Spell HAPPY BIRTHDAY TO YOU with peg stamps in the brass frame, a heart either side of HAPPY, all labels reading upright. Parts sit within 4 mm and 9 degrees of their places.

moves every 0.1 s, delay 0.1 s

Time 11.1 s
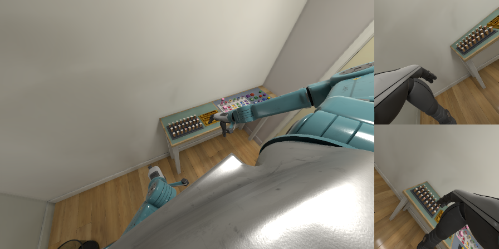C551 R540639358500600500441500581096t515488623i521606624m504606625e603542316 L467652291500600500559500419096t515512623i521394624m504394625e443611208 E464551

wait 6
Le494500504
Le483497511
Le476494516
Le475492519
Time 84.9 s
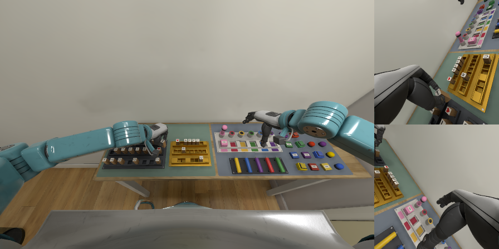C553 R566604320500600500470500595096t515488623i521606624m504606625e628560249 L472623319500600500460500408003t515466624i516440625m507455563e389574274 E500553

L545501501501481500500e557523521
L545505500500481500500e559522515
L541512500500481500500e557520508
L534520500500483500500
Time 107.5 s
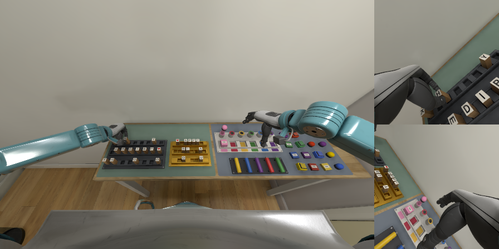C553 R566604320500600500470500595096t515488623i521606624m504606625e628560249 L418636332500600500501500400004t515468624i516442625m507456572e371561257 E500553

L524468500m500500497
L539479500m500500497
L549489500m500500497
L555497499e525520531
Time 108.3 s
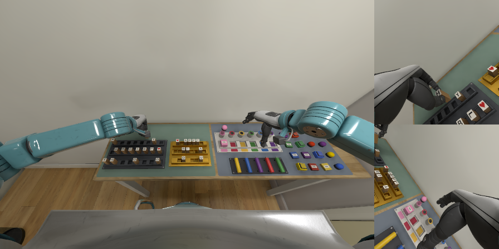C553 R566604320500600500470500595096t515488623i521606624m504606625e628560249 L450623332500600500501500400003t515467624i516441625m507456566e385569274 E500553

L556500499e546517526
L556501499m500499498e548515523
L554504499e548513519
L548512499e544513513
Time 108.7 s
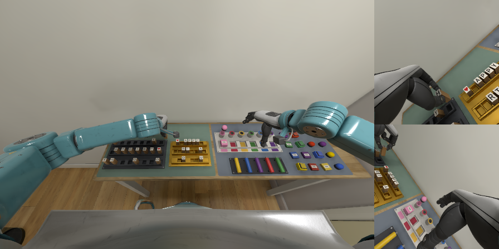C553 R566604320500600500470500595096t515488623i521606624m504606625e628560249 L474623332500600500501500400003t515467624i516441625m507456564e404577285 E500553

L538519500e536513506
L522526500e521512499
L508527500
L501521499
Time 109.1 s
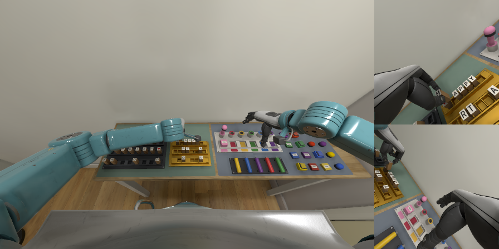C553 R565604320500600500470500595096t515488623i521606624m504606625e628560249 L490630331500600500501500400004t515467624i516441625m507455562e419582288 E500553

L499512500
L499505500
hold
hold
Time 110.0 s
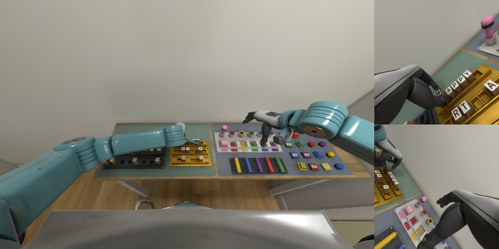C553 R566604320500600500470500595096t515488623i521606624m504606625e628560249 L490638332500600500501500400004t515467624i516441625m507455562e419584286 E500553

L500510500t503487496
L500508500
hold
L500502500
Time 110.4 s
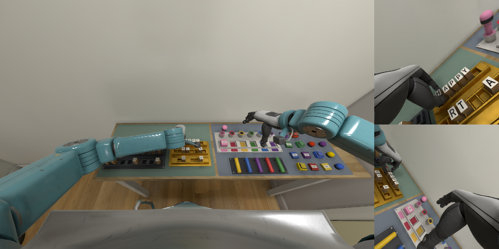C553 R566604320500600500470500595096t515488623i521606624m504606625e628560249 L490641332500600500501500400004t516467624i516441625m507455562e420586285 E500553

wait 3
Lt501494498i501506498
Lt499500500i500501500
Lt500501500i500499500
L500499500t500501500i500498500
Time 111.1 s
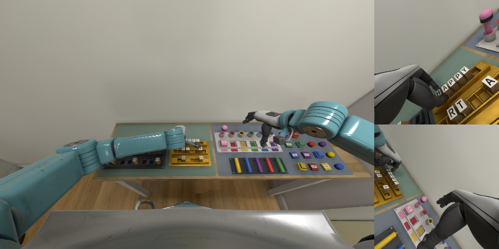C553 R566604320500600500470500595096t515488623i521606624m504606625e628560249 L490642332500600500501500400005t516467624i516441626m507455562e420586285 E500553

L500494500t501502500i500498500
L498488500t501503500i500497500
L494479498t500503500i499497500
L487473494i499497500m500500502e483489504
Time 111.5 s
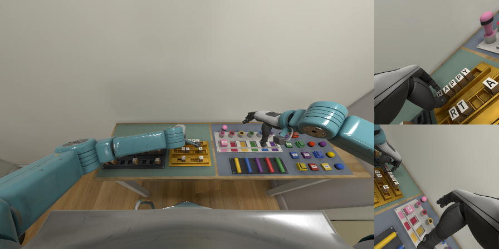C553 R566604320500600500470500595096t515488623i521606624m504606625e628560249 L490639332500600500501500400008t516470624i516438626m507455562e420585286 E500553

L472477487m500501506e470488498
L459487482t499500500m500501508e458490487
L452496479m500501505e453492479
L453504479e455492475
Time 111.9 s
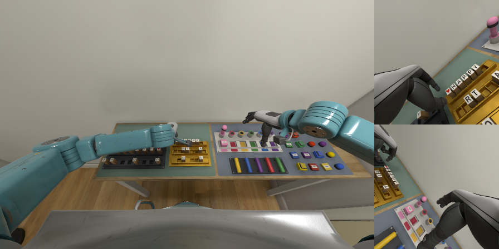C553 R566604320500600500470500595096t515488623i521606624m504606625e628560248 L479631327500600500501500400011t516472624i515435626m507456567e408581284 E500553

L463514483m499500502e466495477
L474520488
L487521494
L495519498m500500502
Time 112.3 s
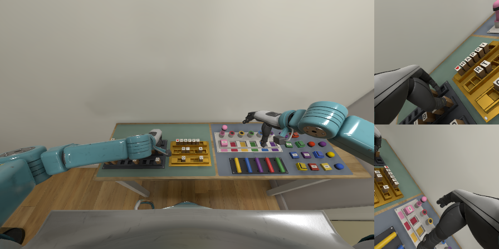C553 R566604320500600500470500595096t515488623i521606624m504606625e628560249 L464635320500600500501500400011t515472624i515435626m506456570e393579275 E500553

L500514500m500500502
L500509500m500500502
L500504500m500500502
Lm500500502
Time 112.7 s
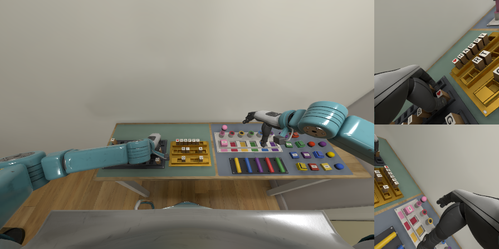C553 R566604320500600500470500595096t515488623i521606624m504606625e628560249 L462641319500600500501500400011t515472624i515435626m506457572e393581272 E500553

hold
hold
L500501500t500495500i501507500
hold
Lt500495500i501507500
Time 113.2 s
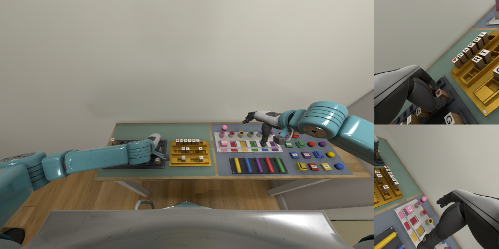C553 R566604320500600500470500595096t515488623i521606624m504606625e628560249 L462642319500600500501500400008t515470624i516438626m506457574e393581272 E500553

L501498500i500505500
L501494500t500495499i500506498m500500499
L500488500t500490497i501511496m500500497
L499478500t501486495i502514494
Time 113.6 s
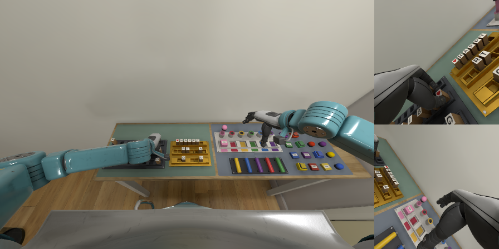C553 R566604320500600500470500595096t515488623i521606624m504606625e628560249 L462640319500600500501500400005t515468625i516441626m506457574e393581272 E500553

L501469501i502513495m500500497
L509465503t501485495i502514495m500500497e504490514
L519468504m500500497e514493520
L534477508t501486496m500500497e529501525
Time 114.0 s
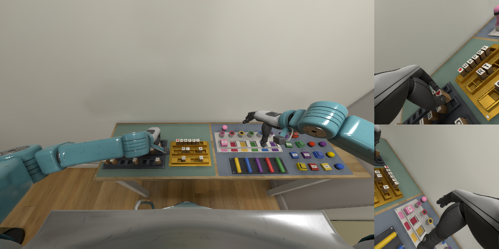C553 R566604320500600500470500595096t515488623i521606624m504606625e628560249 L465627320500600500501500400003t515467624i516442626m506456570e393578275 E500553

L545488510e542507526
L551495512m500500497e550509524
L553498512e552507521
L553500512e553505518
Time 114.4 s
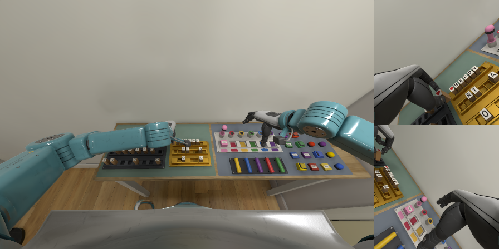C553 R566604320500600500470500595096t515488623i521606624m504606625e628560249 L483623324500600500501500400003t515467624i516442626m506456567e408579286 E500553

L553500511t502486496m500500497e552503514
L552502511e551500510
L550505511
L542513510m500499498
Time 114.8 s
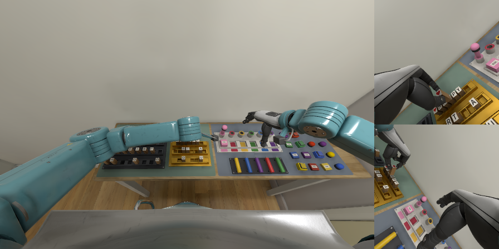C553 R566604320500600500470500595096t515488623i521606624m504606625e628560249 L505623329500600499501499400003t515467624i516442626m506456564e430580292 E500553

L532521508
L518526504
L506526501
L500519500
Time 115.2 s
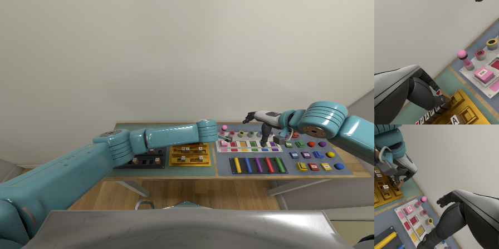C553 R565604320500600500470500595096t515488623i521606624m504606625e628560249 L517632332500600500501500400004t515467624i516442626m506455563e445582291 E500553

L499511500
L500505500
hold
hold
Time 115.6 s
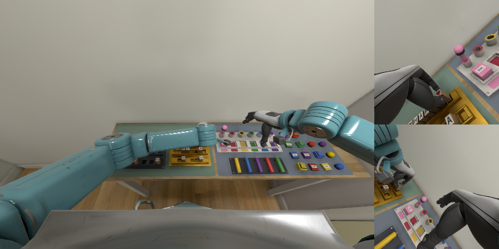C553 R566604320500600500470500595096t515488623i521606624m504606625e628560249 L517636332500600500501500400004t515467624i516442626m506455563e445584289 E500553

L499500500
hold
L499502501
L499504501
L499507501
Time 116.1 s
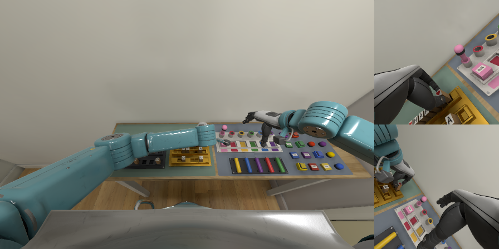C553 R566604320500600500470500595096t515488623i521606624m504606625e628560249 L517636332500600500501500400004t515467624i516442626m506455563e445584289 E500553

L500509501
L500510500e501500500
L500510500
L500507500
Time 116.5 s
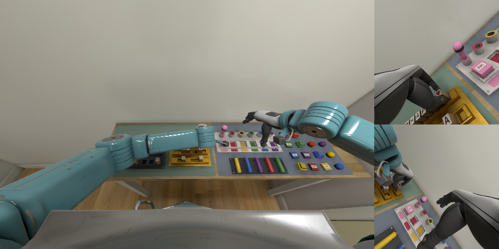C553 R566604320500600500470500595096t515488623i521606624m504606625e628560249 L517640332500600500501500400004t515467624i516442626m506455563e446585289 E500553

L500503500
hold
hold
hold
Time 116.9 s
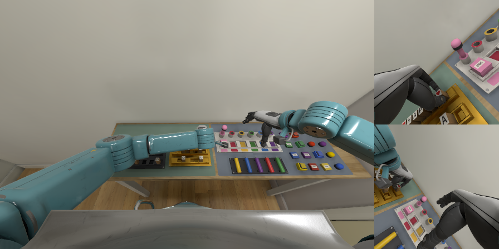C553 R566604320500600500470500595096t515488623i521606624m504606625e628560249 L517642332500600500501500400004t515467624i516442626m506455563e446585289 E500553

Lt501489497i502511497
L500501500t500496499i500504499
Lt500501500i500499500
L500499500t500501500
L500495500t500502500i500498500
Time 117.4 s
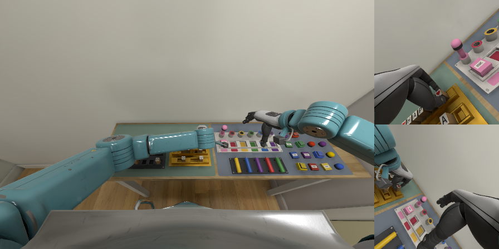C553 R566604320500600500470500595096t515488623i521606624m504606625e628560249 L517642332500600500501500400005t515468624i516441626m506455563e446585289 E500553

L499489500t500502500i500498500
L494480499t500505500i499494500m500500502
L487473498t500503500
L473477495t500501500m500501507
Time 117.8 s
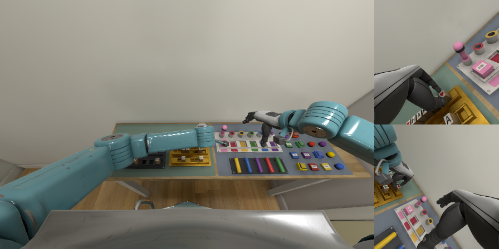C553 R565604320500600500470500595096t515488623i521606624m504606625e628560249 L515637332500600500501500400010t515471624i516438626m506455563e444584290 E500553

L459485493i500499500m500501504e458497502
L450493491i500500499m500501507e450498497
L448498491m500500505e448498492
L447500490m500500505e448497488
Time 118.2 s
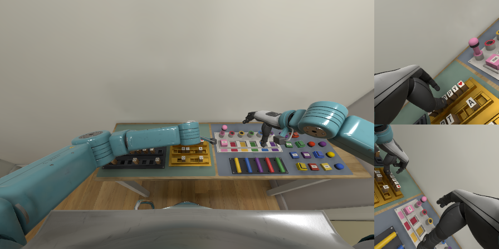C553 R566604320500600500470500595096t515488623i521606624m504606625e628560248 L500630329500600500501500400012t515472624i515434626m507456569e428582290 E500553

L447501490e448494485
L446500491e449491482
L446500491m500500501e450488478
L447500490e452486475
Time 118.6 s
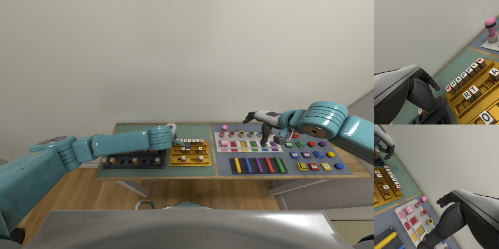C553 R566604320500600500470500595096t515488623i521606624m504606625e628560248 L478630325500600500501500400012t515472624i515434625m507456573e406580284 E500553

L447501490e454483473
L449504491e458481472
L453508492
L464515494
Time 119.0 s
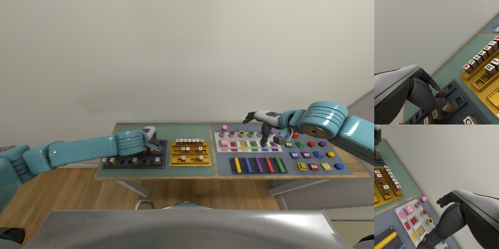C553 R566604320500600500470500595096t515488623i521606624m504606625e628560249 L456630321500600500501500400012t515472624i515434625m507457574e386573272 E500553

L476520496
L488520498
L496517499
L500513500
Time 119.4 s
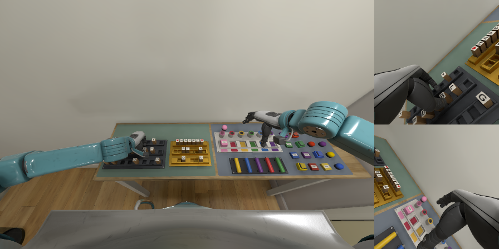C553 R566604320500600500470500595096t515488623i521606624m504606625e628560249 L445638319500600500501500400012t515472624i515434625m507457574e380571265 E500553

L500509500
hold
L500501500
hold
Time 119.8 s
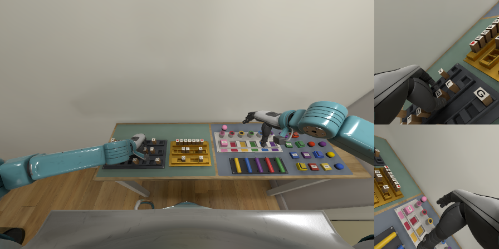C553 R566604320500600500470500595096t515488623i521606624m504606625e628560249 L444642319500600500501500400012t515472624i515434625m507457574e380573264 E500553

hold
Lt500497500i500502500
L500501500t500495500i500504500
Lt500495500
L500499500t500495500i501504500
L500493500t500495500i501504500
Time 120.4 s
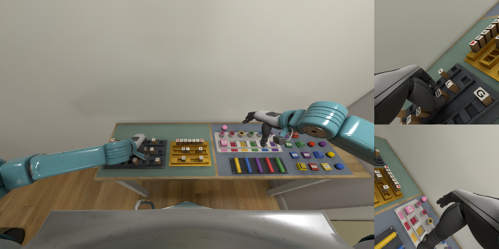C553 R566604320500600500470500595096t515488623i521606624m504606625e628560249 L444642319500600500501500400007t515468625i515437625m507457574e380573264 E500553

L500487500t500495500i501504500
L500476500t500496499i500504499
L502466500t501492497i501508497m500500497e495486505
L512464500t501488495i501513495e502490513
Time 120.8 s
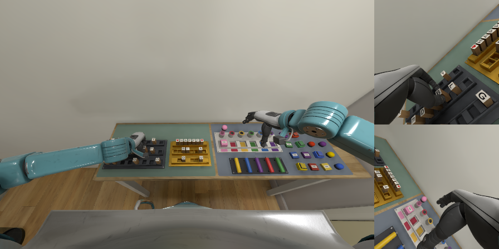C553 R566604320500600500470500595096t515488623i521606624m504606625e628560249 L444636319500600500501500400004t515466625i516438626m507457574e379571264 E500553

L525469500i502512496m500500497e513500520
L541480501t501487496i502512496m500500497e527512528
L551490501m500500497e539519533
L555498501m500500497e547522532
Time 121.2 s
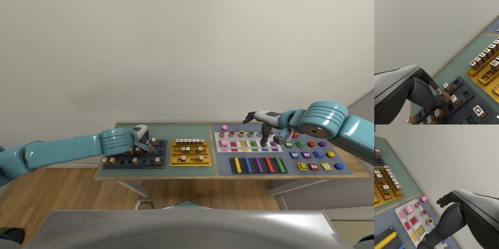C553 R566604320500600501470500595096t515488623i521606624m504606625e628560249 L454624319500600500501500400002t515465624i516440625m507456571e384570272 E500553

L554502501e549521527
L549511500m500500497e546519519
L540520500
L524526500
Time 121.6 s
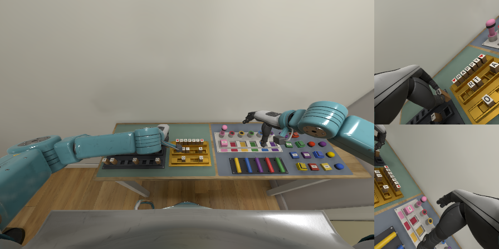C553 R566604320500600500470500595096t515488623i521606624m504606625e628560249 L476625319500600500501500400002t515465624i516440625m507456568e404579283 E500553

L509527500m500500497
L500521500
L499512500
L500505500m500499498
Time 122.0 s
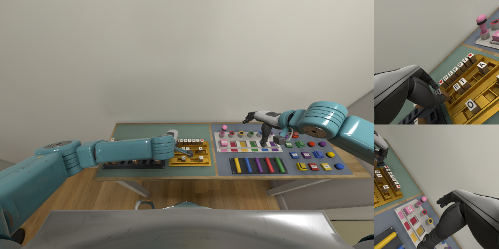C553 R566604320500600500470500595096t515488623i521606624m504606625e628560249 L482635320500600500501500400002t515465624i516440625m507456564e410584283 E500553

L500502500
hold
hold
hold
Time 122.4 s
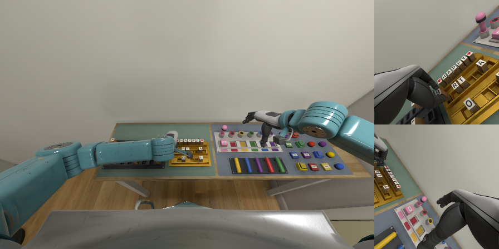C553 R566604320500600500470500595096t515488623i521606624m504606625e628560249 L482636320500600500501500400003t515465624i516440625m507455562e410585282 E500553

L499502500
L499506499
L499509499
L500510500
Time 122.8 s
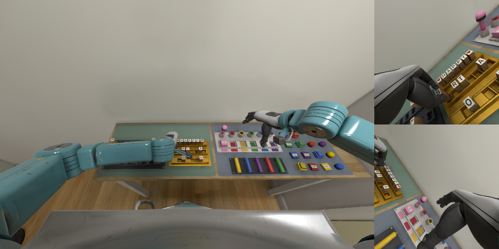C553 R566604320500600500470500595096t515488623i521606624m504606625e628560249 L482638319500600500501500400003t515465624i516440625m507455562e410585282 E500553

L500510500
L500508500
L500504500
hold
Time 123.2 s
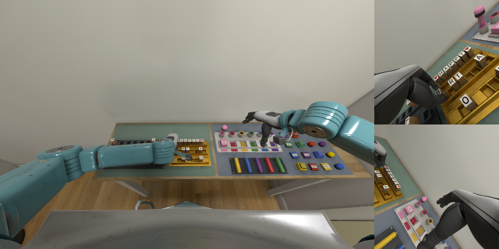C553 R566604320500600500470500595096t515488623i521606624m504606625e628560249 L482642319500600500501500400003t515465624i516440625m507455562e410586281 E500553

hold
L500501500t501490497i501509497
Lt500497499i500503499
Lt500501500i500499500
L500499500i500499500
L500495500t500502500i500498500e499496504
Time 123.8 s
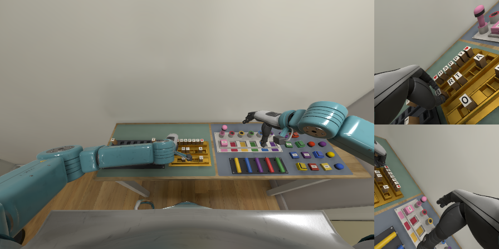C553 R566604320500600500470500595096t515488623i521606624m504606625e628560249 L482642319500600500501500400005t515466624i515438625m507455562e410586280 E500553

L499489500t500502500i500498500
L495481500t500503500i500497500
L489475500t500504500i500498500m500500502
L475477500i500499500m500501506
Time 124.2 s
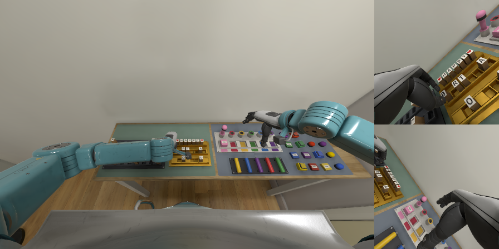C553 R565604320500600500470500595096t515488623i521606624m504606625e628560249 L481636319500600500501500400009t515469624i515435625m507455562e409584282 E500553

L462484500m499500507e464482491
L452492500m499501504e457479484
L449497500m500502504e456478478
L448499500m500501505
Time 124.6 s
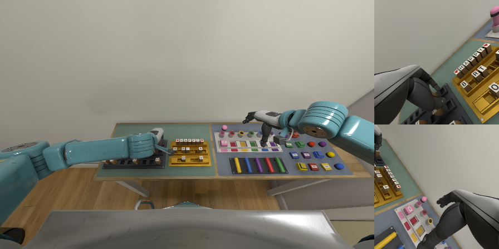C553 R566604320500600500470500595096t515488623i521606624m504606625e628560249 L464630319500600500501500400011t515471624i515435625m506456568e395577278 E500553

L448501499m500500505
L451505499
L455509500
L466515500
